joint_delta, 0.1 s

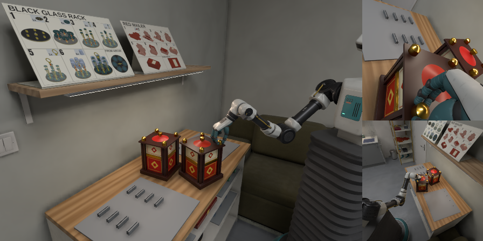R joints 38 5 88 2 -90 4, 603 -270 238, -1 1 -100, 100 -10 -1, 17, tips 15 31 124, 24 62 125, 6 65 125, -10 42 56, -22 41 51. Torso joints 443. Base. Camera 1091 668 724, -25 -91 -33, -96 27 0

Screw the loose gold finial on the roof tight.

R519428433255491754485t500509497i499496499m500494498r500502499l500501500 B500500500
